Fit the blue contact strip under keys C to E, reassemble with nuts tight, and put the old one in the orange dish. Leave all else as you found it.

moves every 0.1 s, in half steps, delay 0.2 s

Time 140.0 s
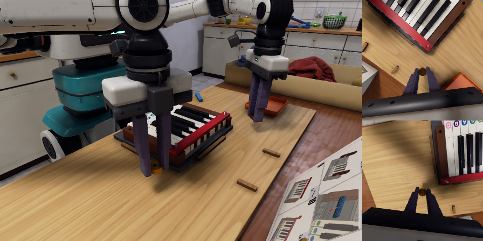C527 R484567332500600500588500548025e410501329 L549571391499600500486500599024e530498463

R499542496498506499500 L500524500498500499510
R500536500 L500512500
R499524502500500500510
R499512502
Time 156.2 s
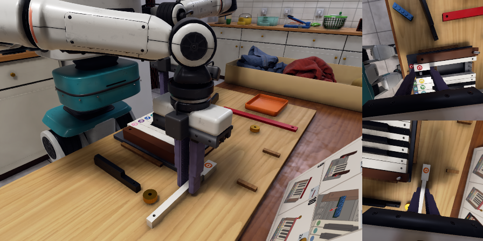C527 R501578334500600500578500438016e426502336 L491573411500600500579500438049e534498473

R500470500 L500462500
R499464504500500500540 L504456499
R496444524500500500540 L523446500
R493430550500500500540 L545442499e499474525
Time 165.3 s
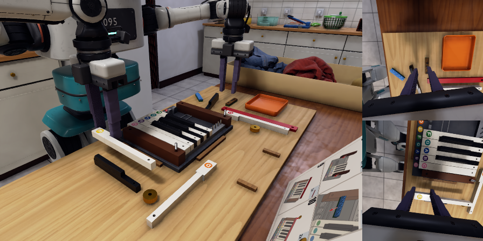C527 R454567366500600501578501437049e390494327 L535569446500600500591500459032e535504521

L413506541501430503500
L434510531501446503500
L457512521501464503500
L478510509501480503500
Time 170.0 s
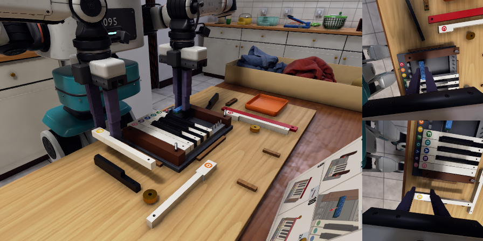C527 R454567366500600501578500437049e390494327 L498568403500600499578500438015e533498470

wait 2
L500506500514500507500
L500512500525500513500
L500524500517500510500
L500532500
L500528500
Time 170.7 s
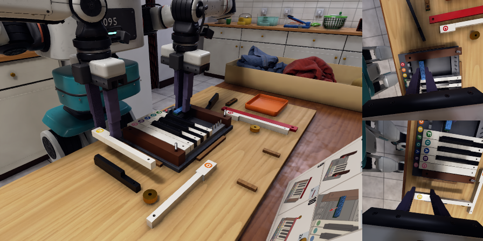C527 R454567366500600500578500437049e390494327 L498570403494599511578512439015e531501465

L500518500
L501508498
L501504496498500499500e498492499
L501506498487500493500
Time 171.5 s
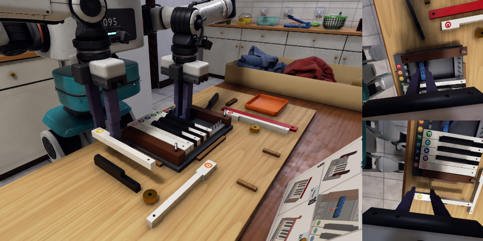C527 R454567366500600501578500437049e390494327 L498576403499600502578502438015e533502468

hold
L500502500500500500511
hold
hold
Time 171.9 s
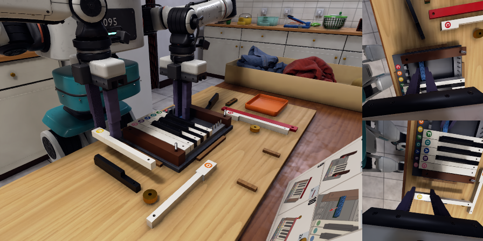C527 R454567366500600500578500437049e390494327 L498576403500600500578500438015e533502469

hold
hold
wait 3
R514486515 L500480500
R530470536 L504460501
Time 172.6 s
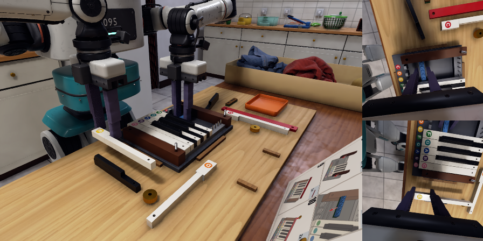C527 R454567366500600501578500437049e390494327 L498576403500600500578500438026e533502469

R546462557 L526452505
R557464571e585458528 L552454510502500501534
R564478578e593462537 L582470514
R564494578 L607488517
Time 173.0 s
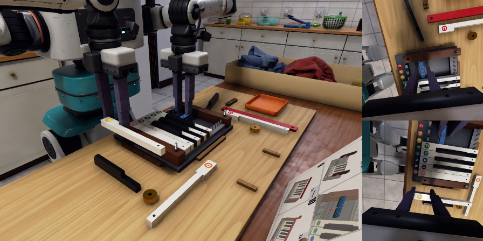C527 R462560375499600500578501437049e405487331 L502568404500600500578500438026e534498473

R564506578 L616506520
R564512578 L612518519
R562516577 L586528516
R559522574 L555530511e505510517
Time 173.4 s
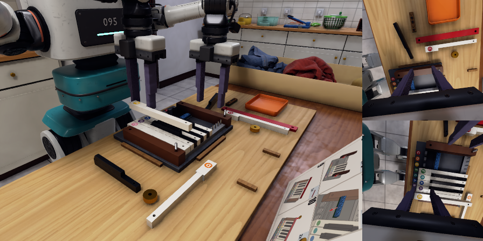C527 R474559390499600500578501437049e421484339 L522566407499600500578501438060e536500481

R546532557 L528518504
R531540537 L508504501498498499500
R515528516
hold
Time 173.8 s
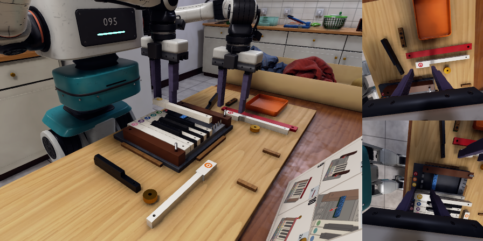C527 R486564406499600500578501437049e438485350 L536571410499600500578501438060e538503484

hold
hold
R500500500
hold
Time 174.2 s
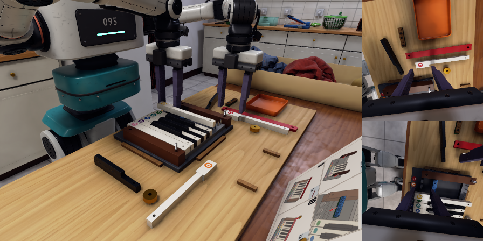C527 R488568408500600501578500437049e440487352 L535571410499600500579500438060e538503485

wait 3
R500502500 L501504498
R500504500498498499500 L499508497500502500500
R500506500 L499510497
R502506501 L500512500
R500508500 L500512500
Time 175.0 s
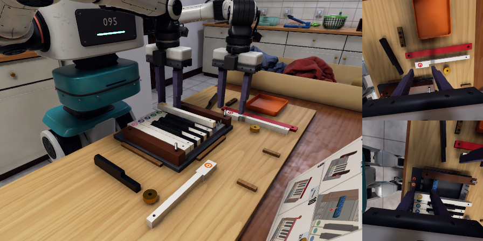C527 R488568408500600500578500438049e440487352 L535572409499600500578500438060e538503485

R500508500 L500512500
R500506500 L500512500
R500508500 L500512500
R500508500 L500510500
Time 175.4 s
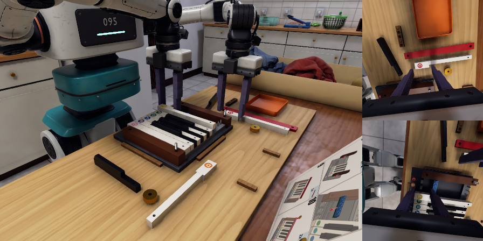C527 R488570408500600500578500438049e441488352 L535575409499600500578500438060e538504484

R500508500 L500510500
R499506502e501498503 L500512500
R499508502e501498503 L500512500
R500508500 L500510500
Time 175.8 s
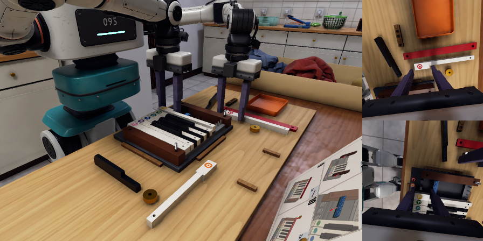C527 R488572408500600500578500438049e441488352 L535578409500600500578500438060e538506484

R500504500502498501500 L500506500
hold
hold
R500500500500500500510 L502500501500500500483
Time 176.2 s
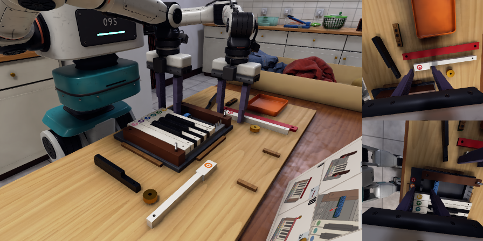C527 R488573408500600500578500438049e441489352 L535579409499600500578500438060e538507484

R500500500500500500509
hold
R500500500
hold
hold
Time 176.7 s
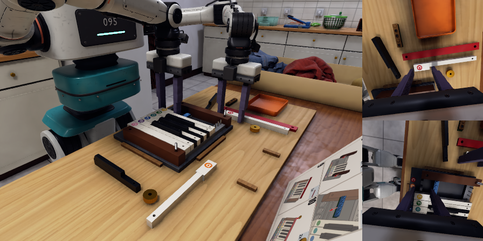C527 R488573408500600500578500438059e441489352 L535579409499600500578500438050e538507484

hold
hold
R500482500 L500486500
R501464496 L500472500
R504460476 L498460499
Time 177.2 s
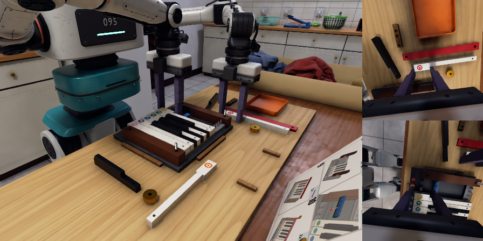C527 R488573408500600500578500438058e441489352 L535579409499600500578501438049e538507484

R507464450500500500464 L496456501
R512470419 L478458501
R518476396 L454462503e495474496
R519484386 L427462504e493468495
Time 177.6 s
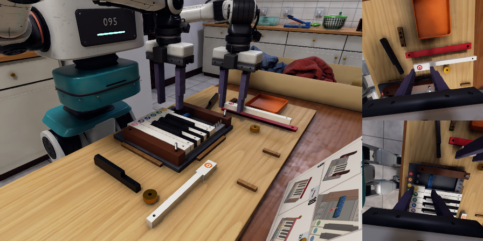C527 R490563398500600500578500438058e435486347 L533569410499600500578500438049e538503485

R518488385 L407462505
R518490385 L398464506
R518494385 L396468505502500501500
R519498388 L397480504
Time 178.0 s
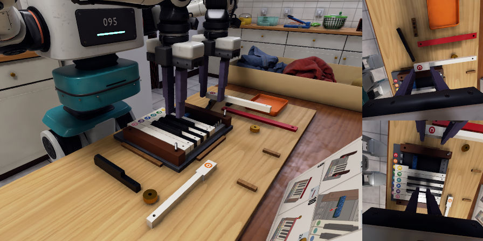C527 R494560372500600501578501438022e426489340 L514561410500600499578500438049e536496483

R519502388e489510490 L401494503e485480465
R519518386e496516492 L422528504
R517534392 L450556503
R515550416 L477552500
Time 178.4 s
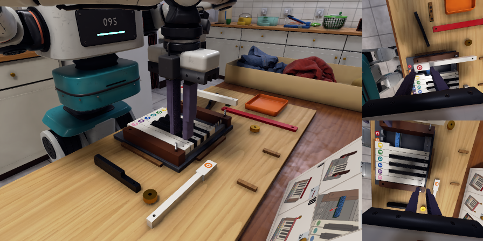C527 R498561347500600501578501438022e424493337 L494560411501600500578500438049e533492475

R511554445 L494528500
R507534475 L500510500
hold
hold
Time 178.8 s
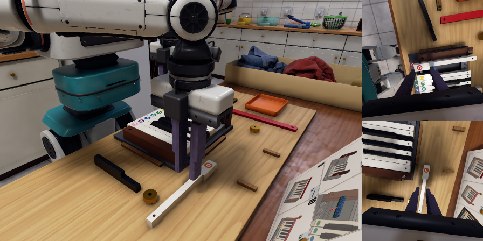C527 R501571334500600501578501438022e426499336 L491568411500600500578500438049e533496473

R500500500
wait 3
R500502500 L500500500
R498504499 L500502500
R498508499 L499506502
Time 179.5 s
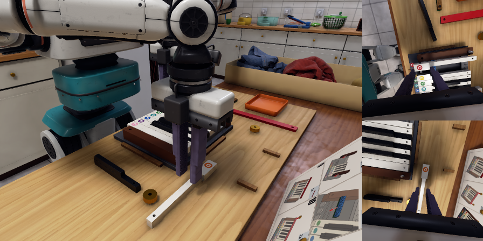C527 R501571334500600500578500438022e426499336 L491568411500600500578500438049e533496473

R500512500 L499508502
R500512500 L500508500
R500512500 L500508500
R500510500 L500508500498500499500
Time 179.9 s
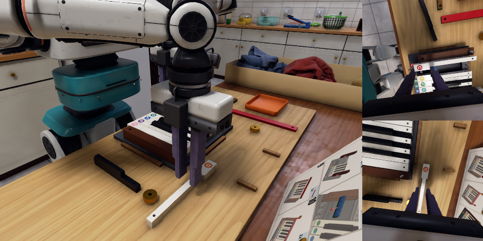C527 R500573333500600500578500438022e426500336 L491569411500600500578500438049e534497473

R500510500 L500508500
R500510500 L500510500
R500512500 L500510500
R500512500 L500508500
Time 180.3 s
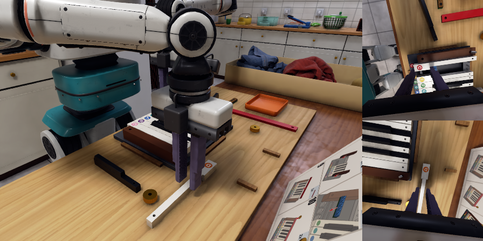C527 R501575334500600500578500438022e426501336 L491571411500600499578500438049e534498473

R500510500 L500508500
R500506500
L500502500
hold
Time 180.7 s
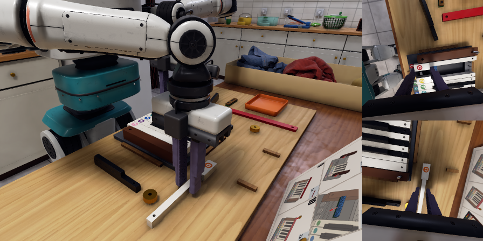C527 R501578334500600500578500438022e426502335 L491573411500600500578500438049e534499473

R500500500500500500486 L500500500500500500510
L500500500500500500509
hold
hold
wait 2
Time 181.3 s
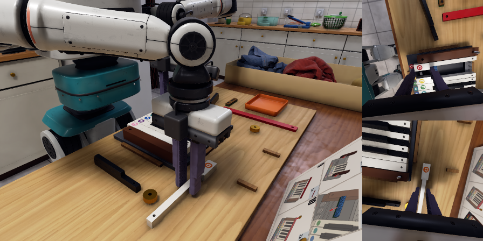C527 R500578334500600500578500438012e426502335 L491573411500600500578500438058e534499473

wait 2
R500488500 L500480500
R500472500 L504462501
R500460500 L517464512500496500500
R501456504500498500500 L535476527500492500464
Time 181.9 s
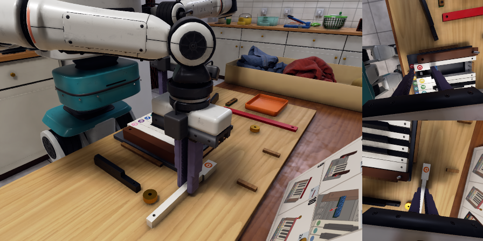C527 R501577334500600500578500438012e426502335 L491571411500600500578500438058e534498473

R501456522500486500500 L556484545502488501500e514494567
R501458545500470500500 L573490558502484501500e515496588
R502456573500452500500 L578498562500482500500
R503458592499438502500 L578508562501484498500
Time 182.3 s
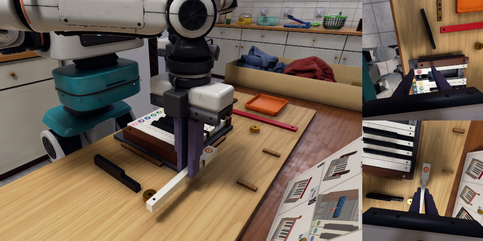C527 R501568335500600500581500441012e425498336 L498565417500600500582500442058e536496482

R503472599499432502500e519476519 L580518561501484498500
R502490601502430501500 L577522559502484501500
R502500601502430501500 L558524546502486501500
R502502601502432501500 L539522529501492498500
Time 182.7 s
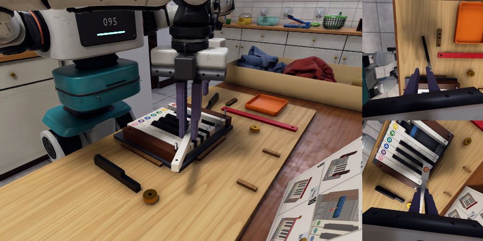C527 R501559357500600499599500488012e429492340 L518567433499600499589500455022e537501508

R502504601502432501500 L519514513501496498500
R502508601502432501500 L505504504
R503514599500432500500
R504520595500434500500
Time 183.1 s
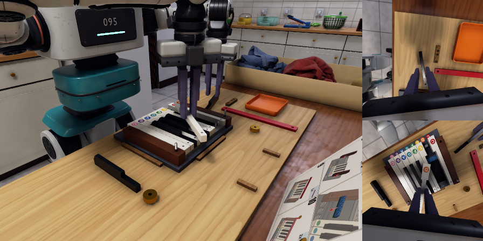C527 R502560380500600500591500541012e436493345 L525571438499600500592500460022e537503513

R503528575502450501500
R501530549502468501500
R500520523503484499500
hold
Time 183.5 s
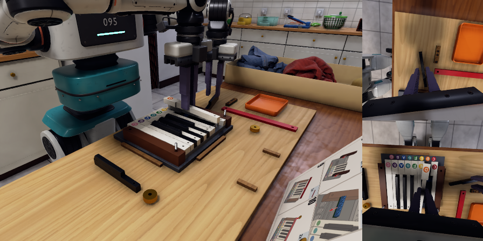C527 R502565398499600500565501576012e444496352 L525571438500600500592500460022e537503513

R500498500500500500500
hold
hold
R501500498
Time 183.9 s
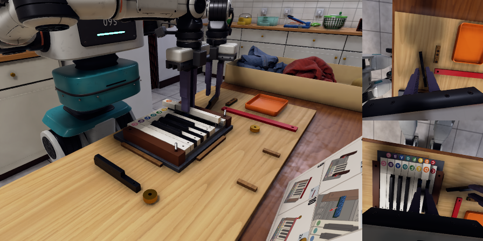C527 R502567400500600500562500579012e444497352 L525571438500600500592500460022e537503512

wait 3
R500502500 L500502500
R501504498 L503506499
R503506499 L503508499
R503508499 L500508500
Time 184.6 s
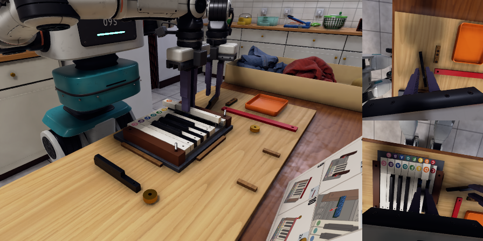C527 R502567400500600500562500578012e444497352 L525571438500600500592500460022e537503512

R500510500 L500508500
R500512500e498498499 L500510500
R500512500 L500510500
R500510500 L500508500
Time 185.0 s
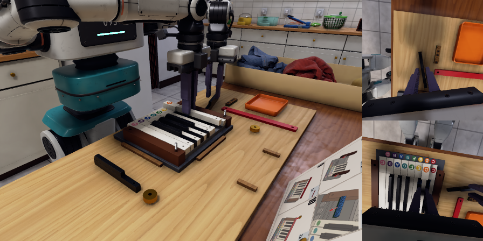C527 R502569399500600500562500578012e444497352 L525573438500600500592500460022e537504512

R500510500 L500508500
R500510500 L500508500
R500508500
hold
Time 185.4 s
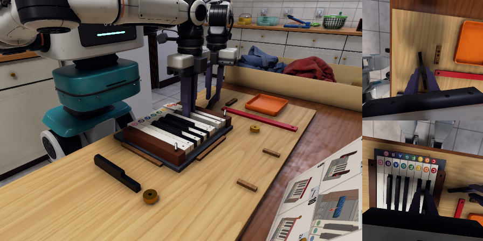C527 R502571399500600500562500578012e445498352 L525575438500600500592500460022e537505512

R500500500500500500500 L500500500
R500500500500500500510 L500500500500500500486
R500500500500500500504
hold
hold
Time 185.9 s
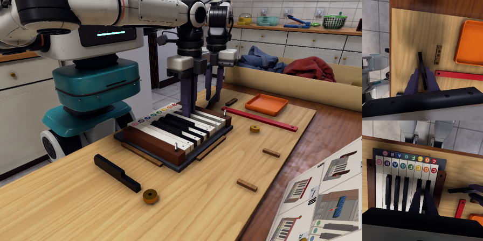C527 R502572399500600500562500578012e445498352 L525576438500600500592500460022e537505512

hold
hold
hold
hold
